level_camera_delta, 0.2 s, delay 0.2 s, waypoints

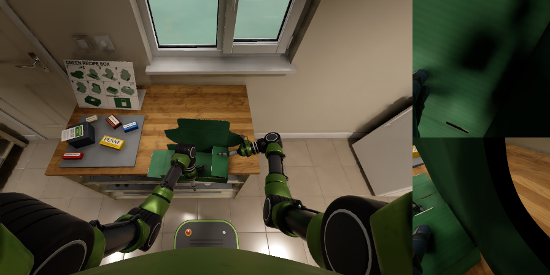R 115 843 452, -69 51 52, 59 -2 81, 59, tips 0 -75 145, 12 1 142, -12 1 142. L -79 948 311, -1 99 16, 21 16 -96, 126, tips 0 75 145, 12 -74 146, -12 -74 147. Base. Head 0 60. Camera 1772, 0 87 50, 100 0 0

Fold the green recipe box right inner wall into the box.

R502508493508503480501t500500501i500500501m500500500 L499509496493500499492t500501500i500506502m500519505 B500499500 E500500
